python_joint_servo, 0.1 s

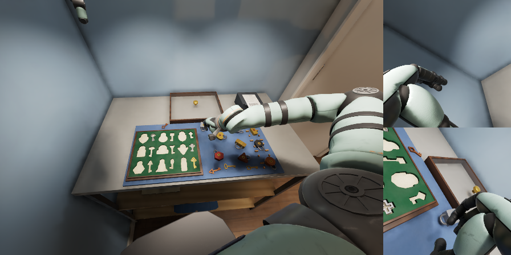R joints 58 81 -74 128 55 -66 96, 434 -264 77, 0 0 -100, 100 5 0, 14, tips 15 21 90, 14 58 91, 6 36 63. L joints 150 42 -102 83 132 -100 100, 479 27 515, 13 15 -98, -98 -10 -15, 81, tips 13 10 103, 18 -89 104, 3 -90 105. Torso joints 288. Base. Head -22 45. Camera 109 -33 564, 60 -27 -75, -38 -93 3
right.servo_j([1.017, 1.414, -1.297, 2.240, 0.955, -1.160, 1.674])
right.gripper.move(0.014)
right.move_thumb(0.015, 0.021, 0.090)
right.move_index(0.014, 0.058, 0.091)
right.move_middle(0.006, 0.036, 0.063)
left.servo_j([2.614, 0.731, -1.781, 1.450, 2.311, -1.748, 1.752])
left.gripper.move(0.081)
left.move_thumb(0.013, 0.010, 0.103)
left.move_index(0.018, -0.089, 0.104)
left.move_middle(0.003, -0.090, 0.105)
torso.move(0.288)
base.move(0.000, 0.000, 0.000)
head.move(-0.388, 0.780)

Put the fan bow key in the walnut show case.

right.servo_j([1.028, 1.373, -1.281, 2.171, 1.032, -1.356, 1.921])
left.servo_j([2.613, 0.731, -1.782, 1.451, 2.310, -1.747, 1.752])
